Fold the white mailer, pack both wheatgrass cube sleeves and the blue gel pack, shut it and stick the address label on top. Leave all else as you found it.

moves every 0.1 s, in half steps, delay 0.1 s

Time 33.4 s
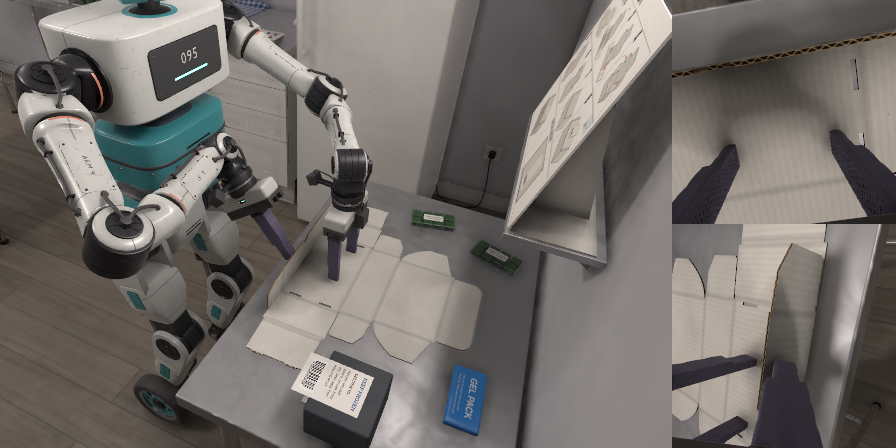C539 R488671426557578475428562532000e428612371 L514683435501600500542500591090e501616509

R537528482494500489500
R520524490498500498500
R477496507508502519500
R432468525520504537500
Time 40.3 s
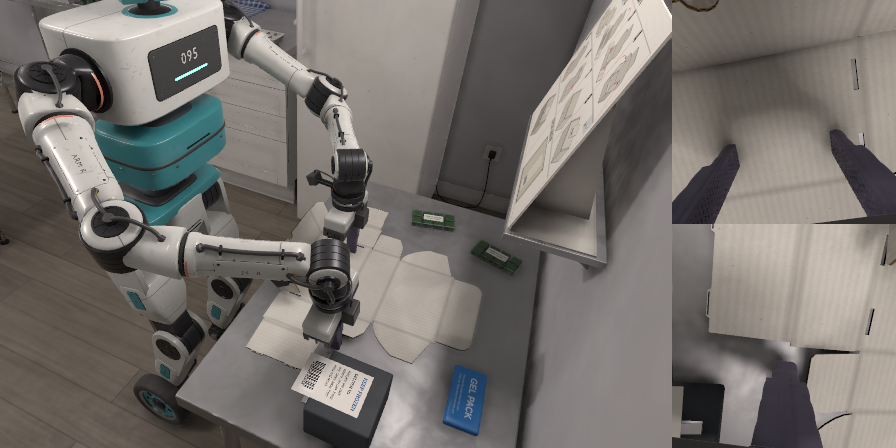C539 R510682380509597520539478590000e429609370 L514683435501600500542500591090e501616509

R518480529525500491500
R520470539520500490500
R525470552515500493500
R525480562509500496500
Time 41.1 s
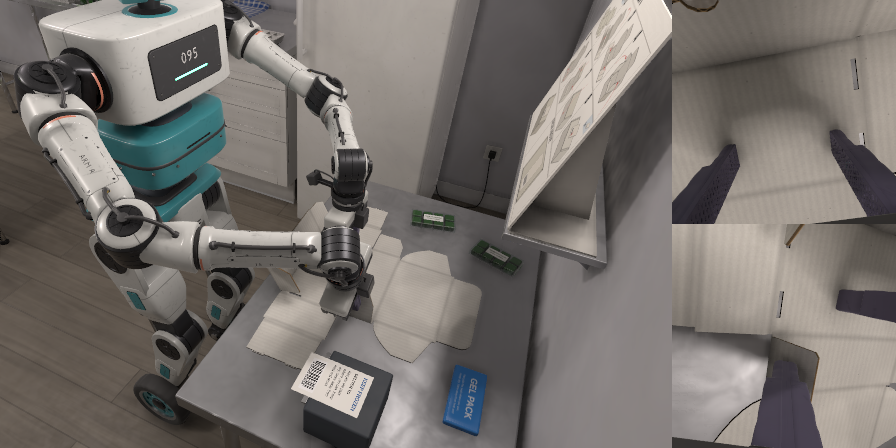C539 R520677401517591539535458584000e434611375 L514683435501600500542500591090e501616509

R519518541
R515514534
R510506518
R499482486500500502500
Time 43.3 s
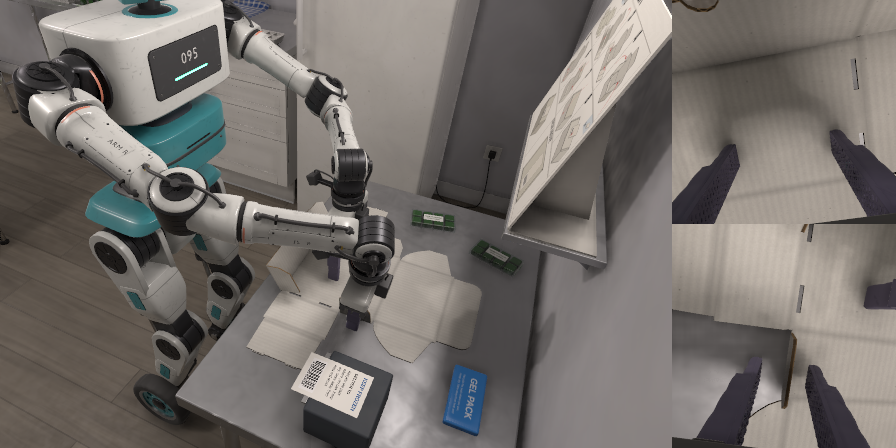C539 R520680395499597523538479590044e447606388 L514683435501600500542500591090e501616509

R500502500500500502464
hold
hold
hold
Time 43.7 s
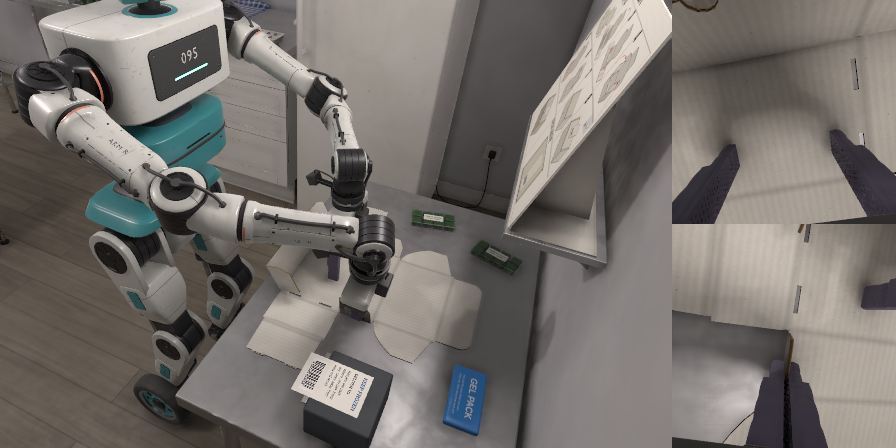C539 R520680396499597523538479590003e447606388 L514683435501600500542500591090e501616509

hold
R501502494497500496500
R501500496494500489500e469504459
R499496496490500480500
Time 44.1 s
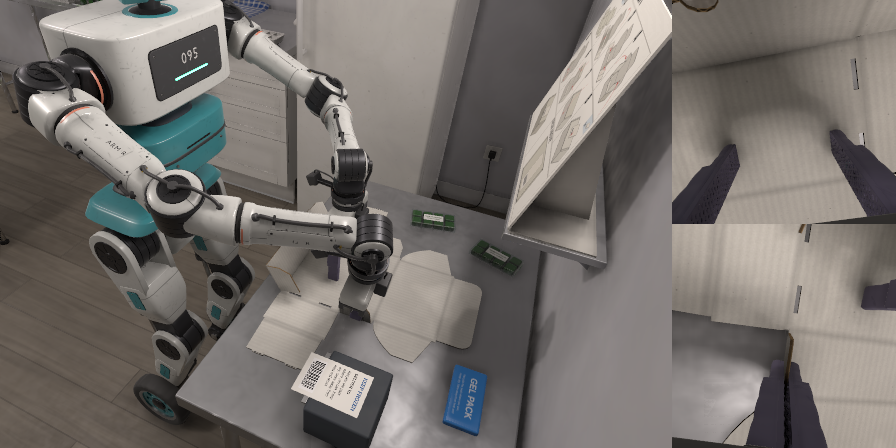C539 R520679396502598522537479591002e444606384 L514683435501600500542500591090e501616509

R497494495488500470500
R497492495486500464500
R493492495481500459500
R491490498478500452500
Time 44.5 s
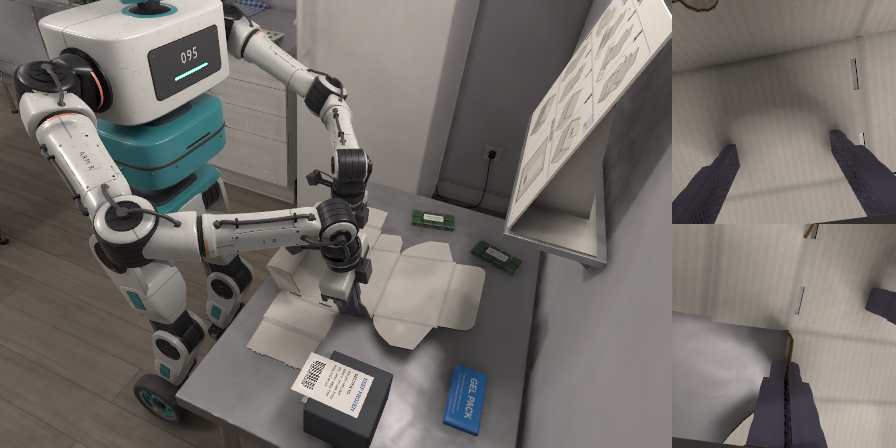C539 R519677397527596511532480593002e428609370 L514683435501600500542500591090e501616509

R487490499476500446500
R484490499476500442500
R482492500476500444500
R482496502477498448500
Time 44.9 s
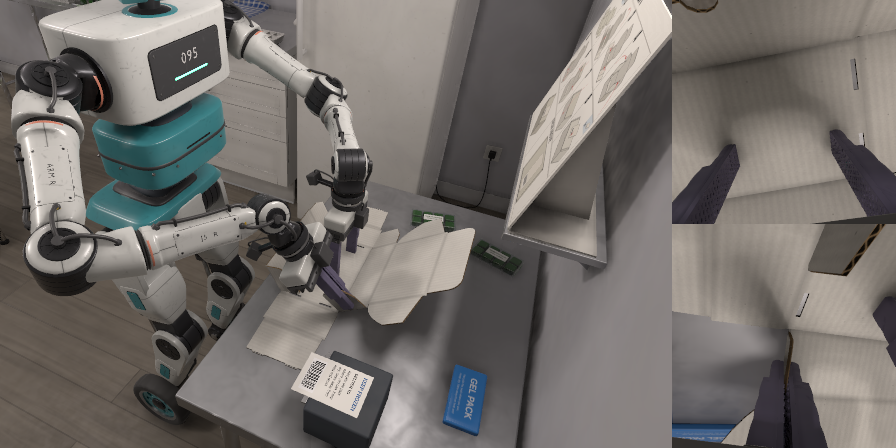C539 R515673398566575495525485596002e408616362 L514683435501600500542500591090e501616509

R484498501481498457500e439536501
R486502501485500468500e456530505
R494504499
R501506496502500508500
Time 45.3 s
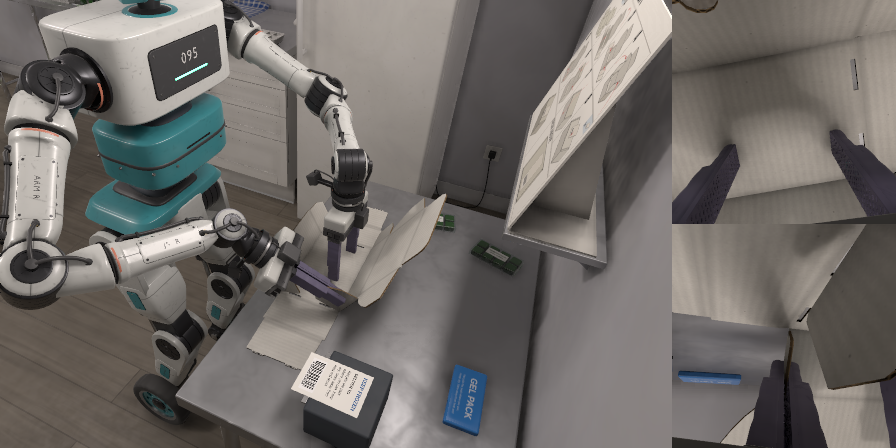C539 R513672399583555488521489597002e398622363 L514683435501600500542500591090e501616509

R511508492510500529500
R514512489515500542500
R516514488516500548500
R516516488517502550500
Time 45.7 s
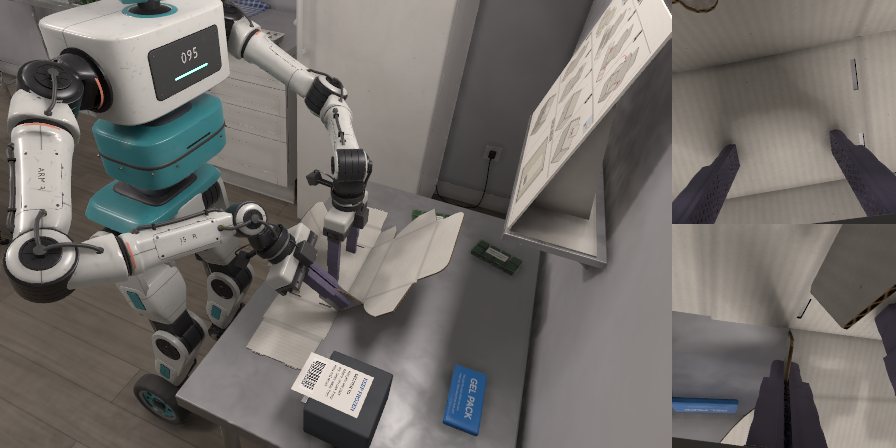C539 R516674398563578497524484596002e409613361 L514683435501600500542500591090e501616509

R514516491515502544528
R507510494507500523500
hold
R500504498498500498500
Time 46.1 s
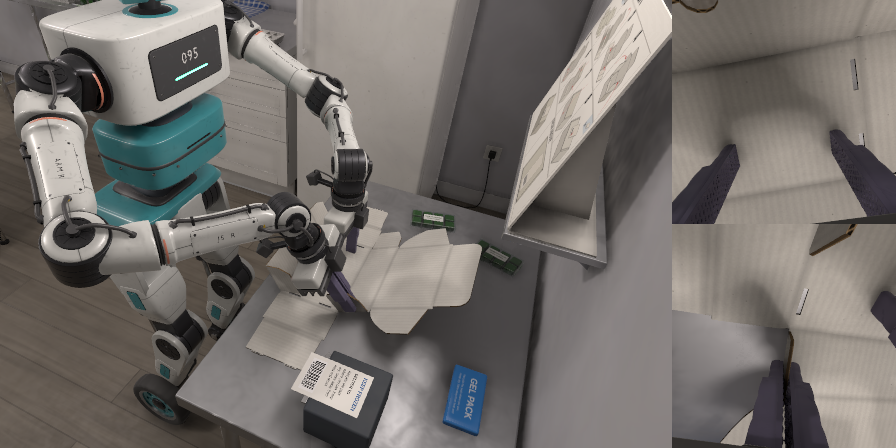C539 R517675397545589504528482594026e418610364 L514683435501600500542500591090e501616509

hold
hold
R491500504503500505500 L498516511498498502460
R454492516517504521500 L504488530486498503460e522504565
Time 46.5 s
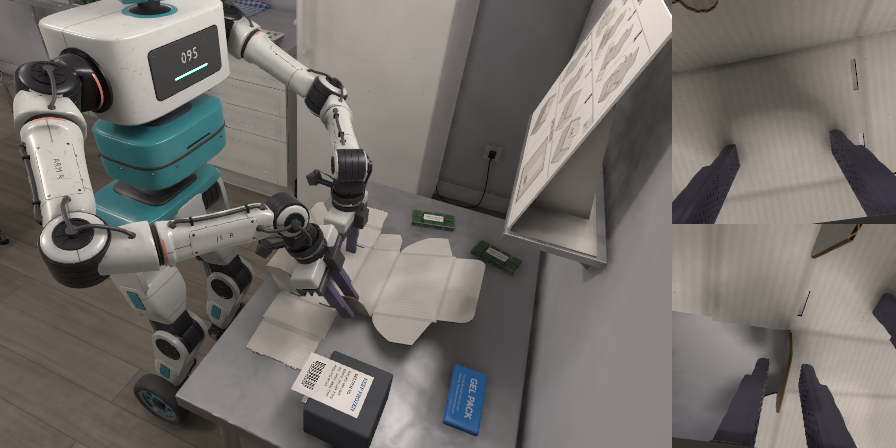C539 R516675397544590504528481594030e418610364 L514683435501600499542501591089e501616510

R424484526528506535500 L512462555474496503460
R420486535523502542500 L518454574464494503460
R440494543513498542540e535480511 L517466588464494503460
R480502561498498537540e576488539 L510480598471498500460
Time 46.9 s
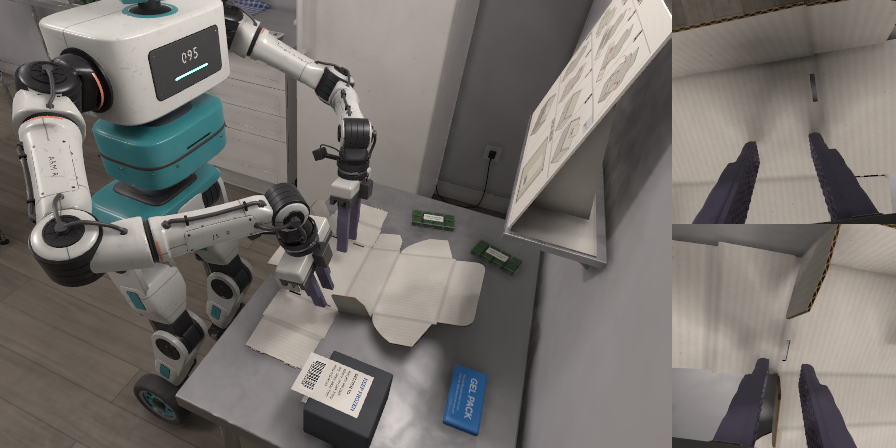C539 R502673403522596518536475590030e417607362 L517676448500598479539519590046e506618531

R512508575486498530540e599492563 L503488602479500498465
R521520579478498521540 L495494601484500499500
R513528571476500511532 L484498599487500499500
R495534552483500506500 L469500596489498498500
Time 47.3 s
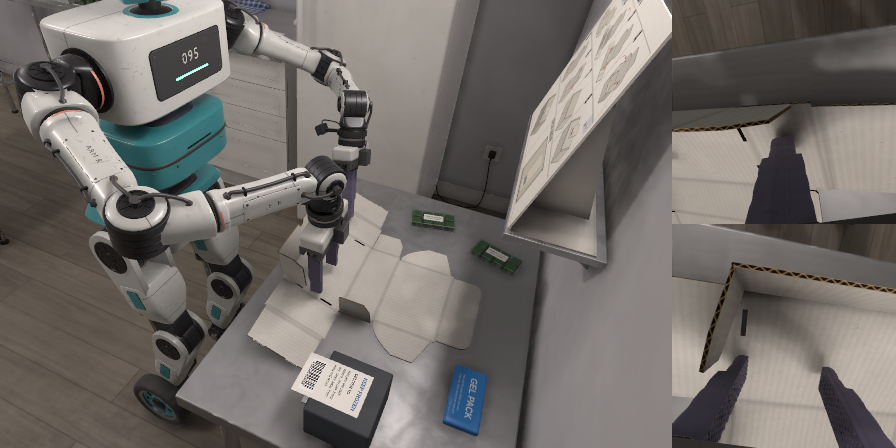C539 R504676419502600507538493592070e436605374 L517674470501593464539533586000e502618564

R482536530490500502500 L451504586491498498500
R487532515496500501500 L428510568495500497500
R495530505 L416514538497500496500
R500530500 L421518492497500496500
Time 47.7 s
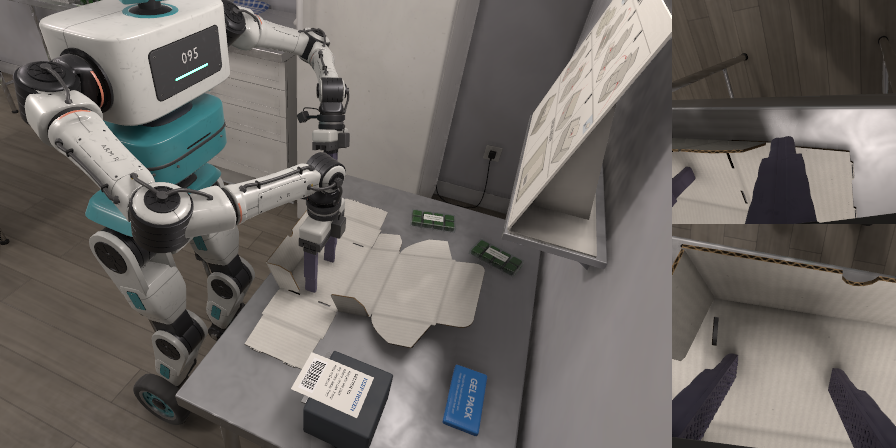C539 R501683425500600500538500592090e441609381 L502675488505591458539537584000e488611591

R500526498 L440518455497500496500
R500528498 L482520443494498493500
L523516446492498493500e515528466
L547510462492500500500
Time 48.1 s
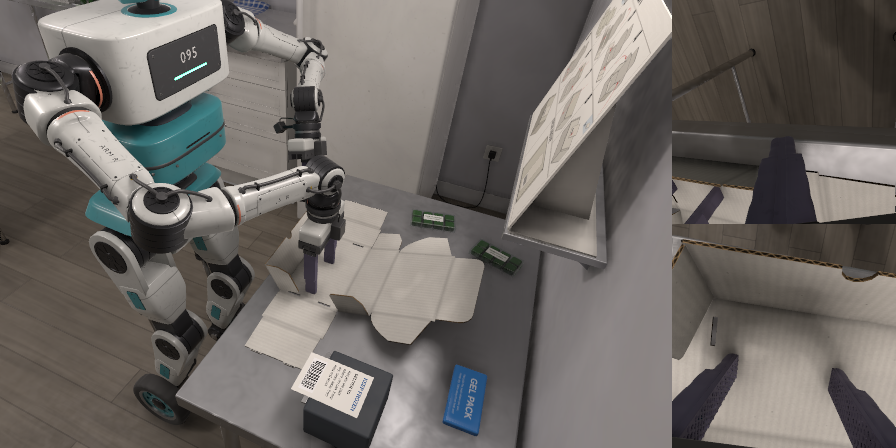C539 R501683425500600500538500592089e441609381 L496679477509588454540539583000e490619583

L555498470495502505500
L548490465503504516500
L538482455509504523500
L527482445508504521500
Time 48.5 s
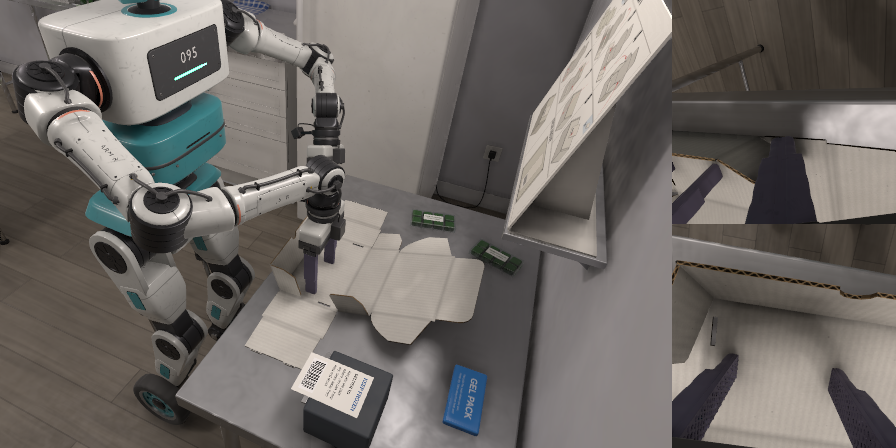C539 R501683425500600500538500592089e441609381 L505677470499589455538542582000e496620574

L520486441505504515500
L512494440504502507500
L499502445
L474512456
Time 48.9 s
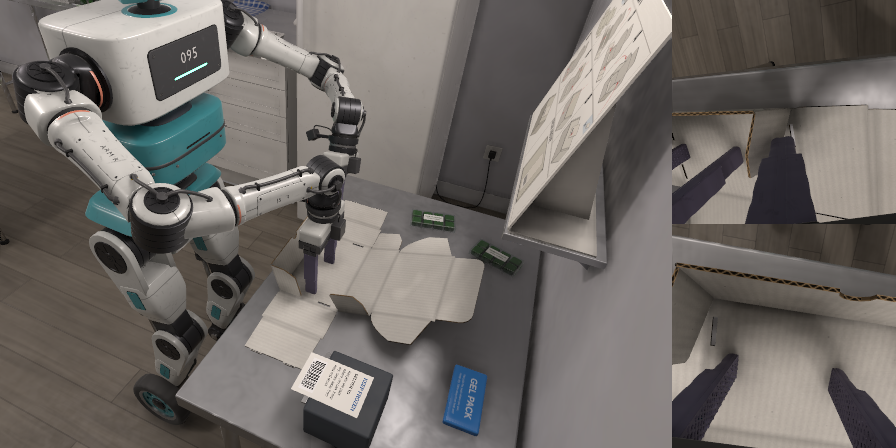C539 R501683425500600500538500592089e441609381 L507675457492590458537542583000e501622559

L461518471
L474514485
L504506491500500502500
L554498483501502506500
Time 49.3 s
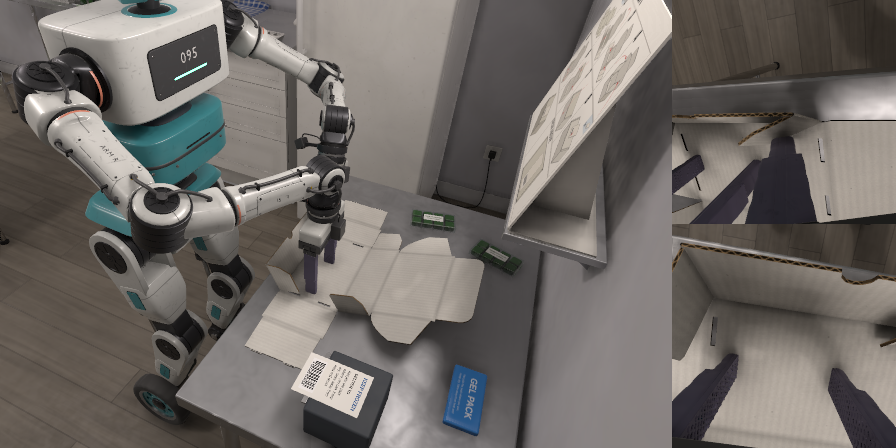C539 R501683425500600500538500592089e441609381 L502677453492590458537542583000e501624556

L590494479502502508500
L598496502501502506500
L593500534503500504500
L581504565
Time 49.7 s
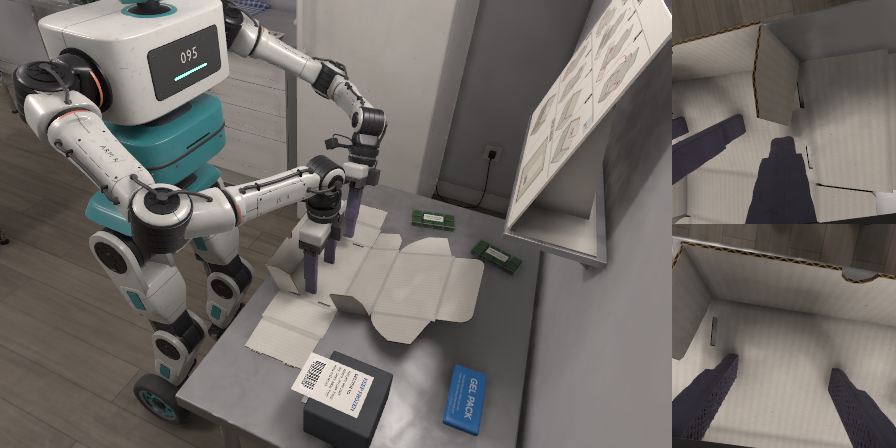C539 R501683425500600500538500592089e441609381 L519676453487590459536542583000e504622550

L573508577500500500500
L578514569500500502500e502484528
L587520545e511484494
L592524511503500504500
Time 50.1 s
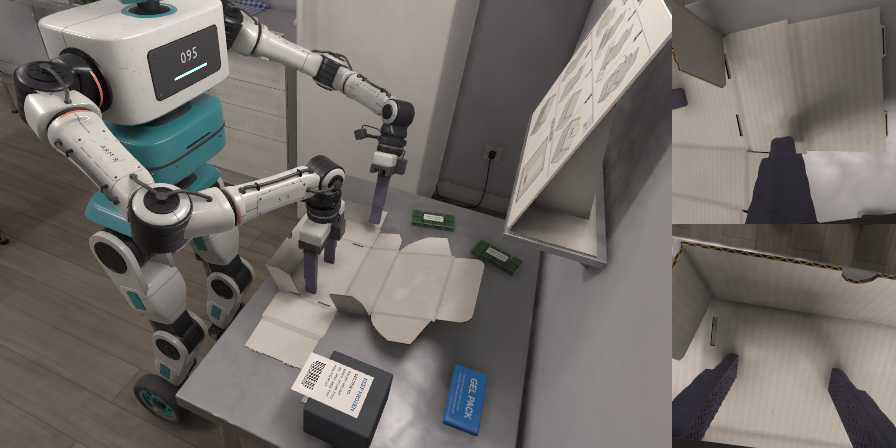C539 R501683425500600500538500592089e441609381 L536678467486590460535543583000e504618557

L585526488503502504500
L554518485
L519508494502500500500
hold
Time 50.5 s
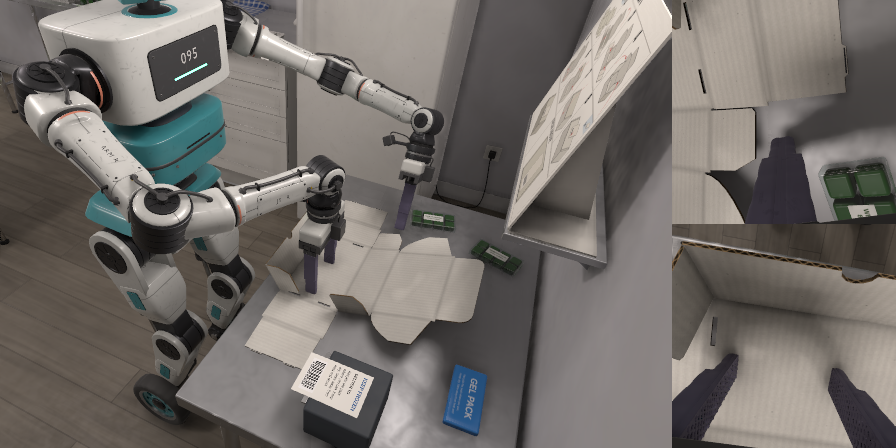C539 R501683425500600500538500592089e441609381 L550681467483590461535543583000e507616544

hold
hold
hold
L504506497
L504508497
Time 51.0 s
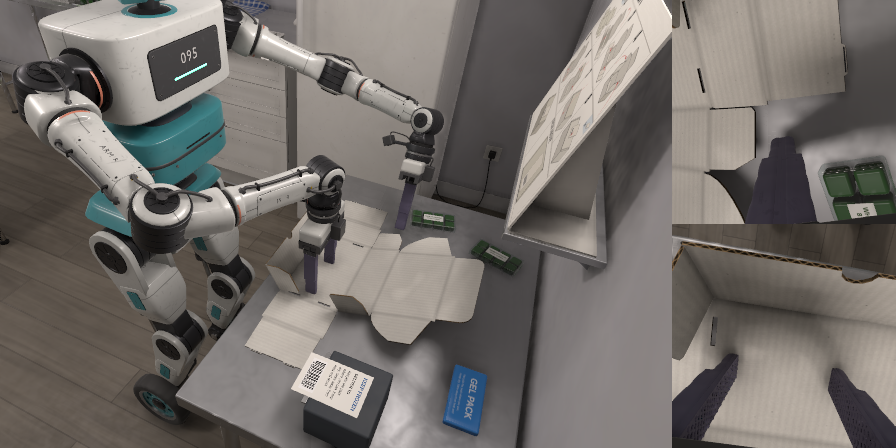C539 R501683425500600500538500592089e441609381 L550681467484591461535542584000e507616544

L504506497
hold
hold
L510506481513500495500
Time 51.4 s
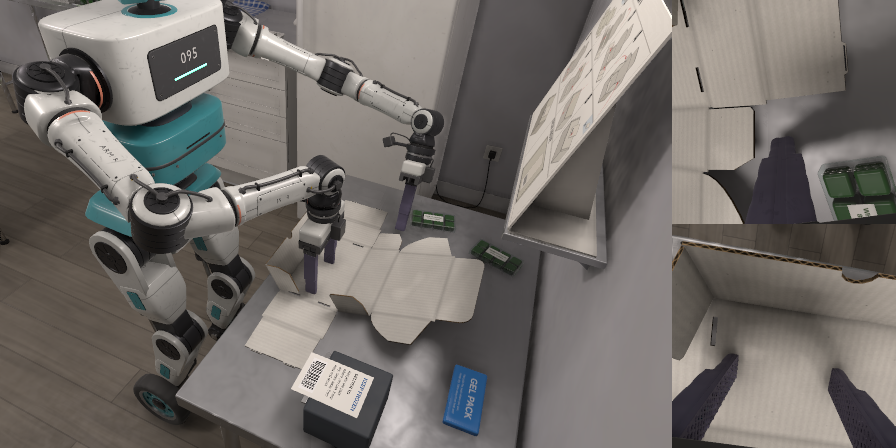C539 R501683425500600500538500592089e441609381 L551682466484591461535542584000e507616544

L515510464523500491500
L504506458517502494500
L493502469504500499500
L482492483489500504500
